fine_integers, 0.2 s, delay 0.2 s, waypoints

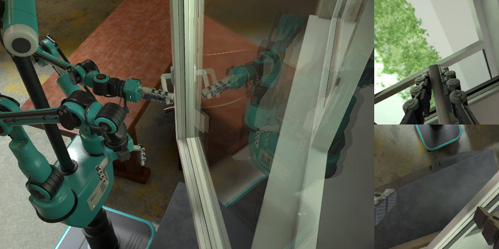R 394 -164 1389, 0 1 -100, 57 82 0, 116. L 422 156 1444, 98 15 -9, -13 24 -96, 16. Camera 824 -729 2343, -24 64 -73, 94 34 -1
39390,-16424,138870,-9439,-29929,-71,11600,42197,15631,144361,-11668,12915,-8681,1553

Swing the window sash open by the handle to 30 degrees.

39452,-16357,138913,-9306,-29967,-36,11598,41291,17221,140543,-10045,15356,-5174,0
